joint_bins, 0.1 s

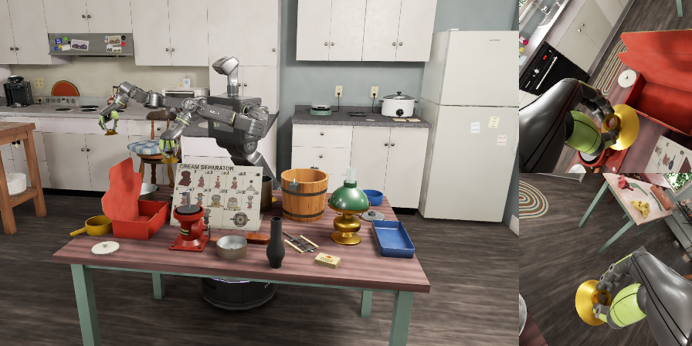R joints 99 46 -79 84 61 -89 60, 607 -304 377, 0 0 -100, 90 -43 0, 19, tips 15 28 124, 23 60 125, 6 64 125, -10 43 56, -22 42 51. L joints 89 44 -73 89 63 -80 45, 602 226 336, 0 -1 -100, -100 -2 0, 19, tips 16 -28 124, 24 -64 126, 6 -59 124, -10 -43 56, -22 -42 51. Torso joints 427. Base. Camera 1487 1588 748, -69 -66 -30, -69 73 1

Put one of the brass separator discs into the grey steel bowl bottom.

128 128 128 128 128 128 128 12 128 128 128 128 128 128 128 128 128 128 128 128 128 128 128 127 133 126 119 132 134 118 10 128 128 128 128 128 128 128 128 128 128 128 128 128 128 128 128 128 128 128
